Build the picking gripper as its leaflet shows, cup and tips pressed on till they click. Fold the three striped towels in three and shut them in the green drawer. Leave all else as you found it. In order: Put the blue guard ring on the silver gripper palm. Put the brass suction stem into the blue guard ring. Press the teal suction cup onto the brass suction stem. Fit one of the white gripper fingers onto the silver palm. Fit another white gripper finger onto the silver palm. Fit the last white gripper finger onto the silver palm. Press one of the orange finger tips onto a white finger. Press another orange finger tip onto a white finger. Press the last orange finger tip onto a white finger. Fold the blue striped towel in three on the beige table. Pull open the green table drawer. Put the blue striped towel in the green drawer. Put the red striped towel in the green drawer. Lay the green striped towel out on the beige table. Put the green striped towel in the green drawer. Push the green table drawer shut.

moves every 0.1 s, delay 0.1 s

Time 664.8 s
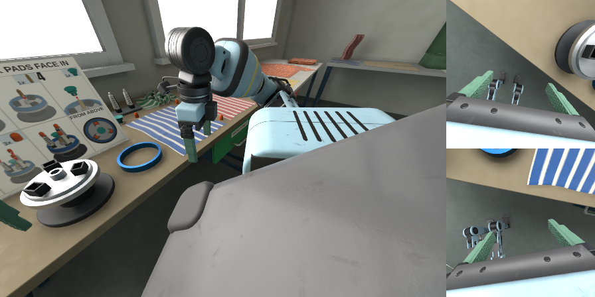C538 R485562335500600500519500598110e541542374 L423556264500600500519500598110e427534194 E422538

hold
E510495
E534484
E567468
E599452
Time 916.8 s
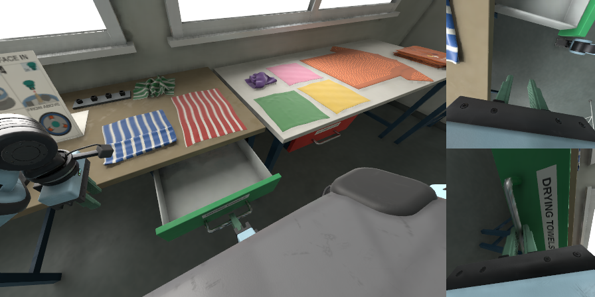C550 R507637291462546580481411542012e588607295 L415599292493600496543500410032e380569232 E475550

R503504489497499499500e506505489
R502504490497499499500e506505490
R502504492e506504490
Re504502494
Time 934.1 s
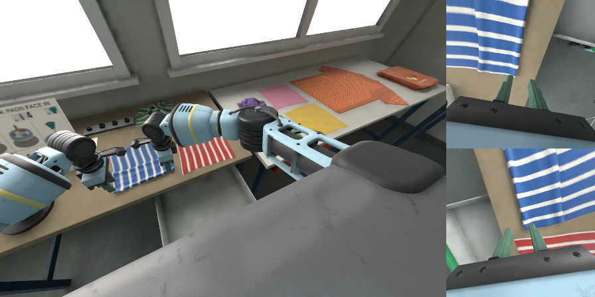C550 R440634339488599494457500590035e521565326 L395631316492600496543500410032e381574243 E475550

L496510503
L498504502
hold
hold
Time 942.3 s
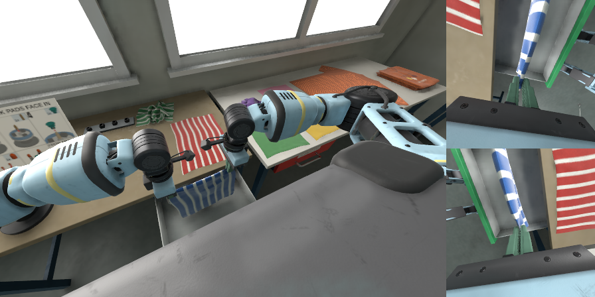C550 R505617326492600496458500591002e586556334 L456618303492600496543500410008e395560265 E475550

hold
hold
hold
hold
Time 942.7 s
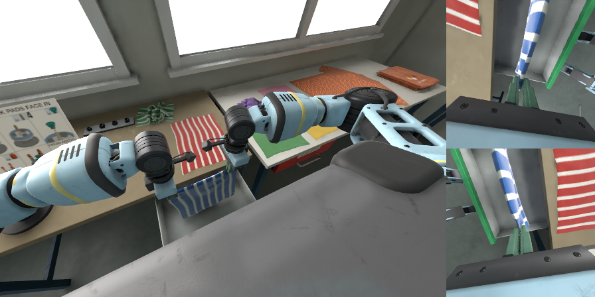C550 R505618326492600496458500591002e586557334 L456618303492600496543500410008e395560265 E475550

hold
hold
hold
hold
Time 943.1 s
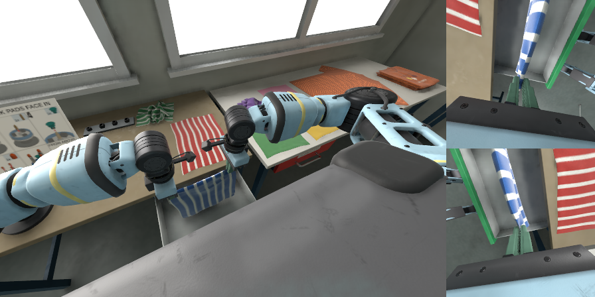C550 R505618326492600496458500591002e586557334 L456618303492600496543500410008e395560265 E475550

hold
hold
hold
hold
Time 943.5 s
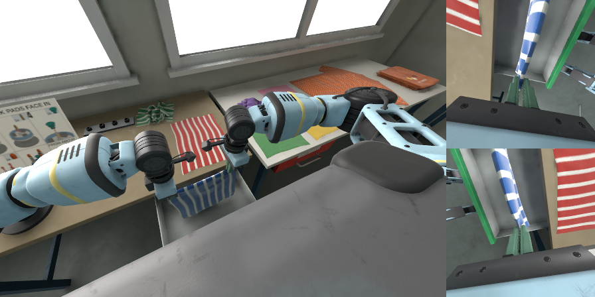C550 R505618326492600496458500591002e586557334 L456618303492600496543500410008e395560265 E475550

hold
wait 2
R501502499 L500501499
R501504498 L501503498
R502506496 L502506496
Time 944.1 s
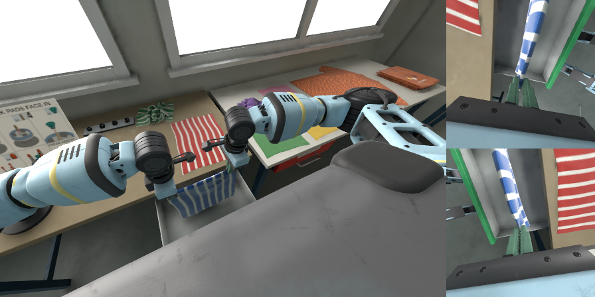C550 R505619326492600496458500591002e586557334 L456619303492600496543500410008e395560265 E475550

R503508495 L503509494
R503511493 L503511492
R504512491 L503513491
R504513489 L504513490
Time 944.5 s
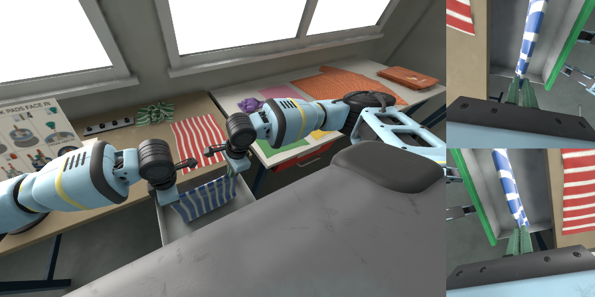C550 R506623323492600496458500591002e587559333 L458623300492600496543500410008e395563265 E475550

R505514488 L505513488
R505513487 L505513487
R505513487 L505513487
R505513487 L505513487
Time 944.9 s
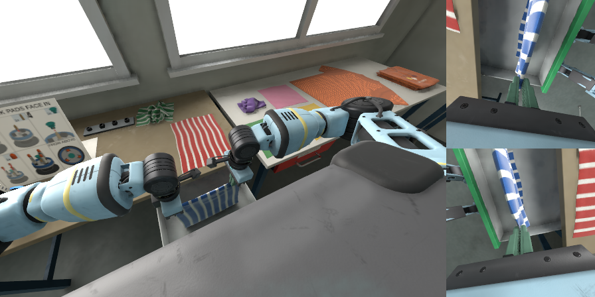C550 R509629318492600496458500591002e588562332 L460629295492600496543500410008e395567263 E475550

R505513487 L505513487
R505513488 L505513487
R505513487 L505513487
R505513487 L505513488
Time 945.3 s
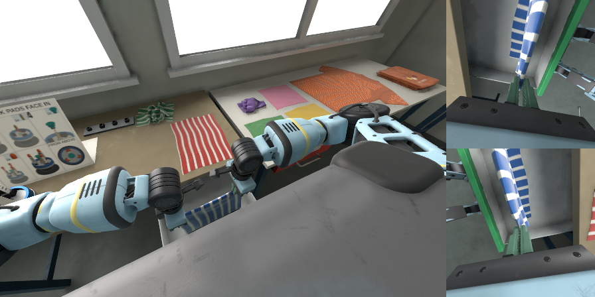C550 R511634312492600496458500591002e590566331 L462635289492600496543500410008e396571262 E475550

R505513487 L505513487
R505513488 L505513487e501506499
R506514487 L505513487
R506514487500499500500e500506498 L505513488
